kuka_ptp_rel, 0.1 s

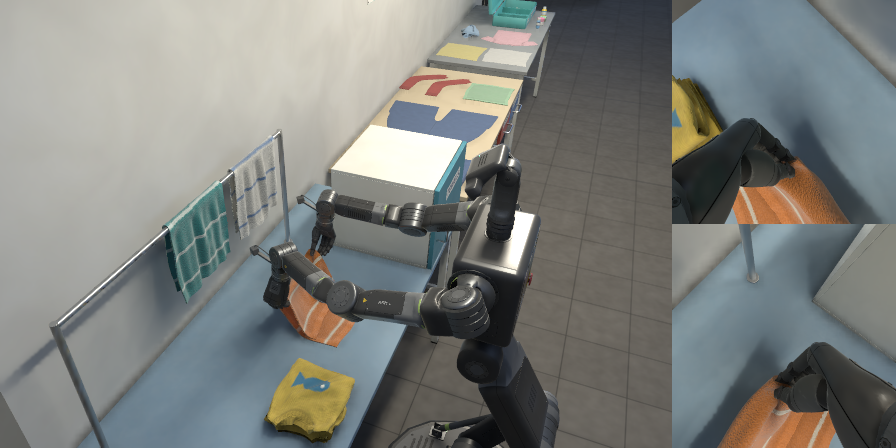R joints 59 15 -32 45 31 -87 100, 648 -232 145, 14 57 -81, 11 -82 -56, 0, tips 15 43 125, 22 54 127, 1 52 126, -12 47 122, -28 49 110. L joints 68 -4 -55 31 41 -80 119, 647 30 145, 15 -57 -81, -10 -82 56, 0, tips 14 -39 126, 21 -54 127, 2 -50 126, -13 -47 122, -28 -50 110. Torso joints 392. Base. Camera -133 1226 1439, 35 -74 -58, -91 -42 -2

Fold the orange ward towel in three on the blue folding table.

L: PTP_REL {A1 -0.22, A2 0.30, A3 0.00, A4 0.79, A5 -0.05, A6 -0.31, A7 0.27}
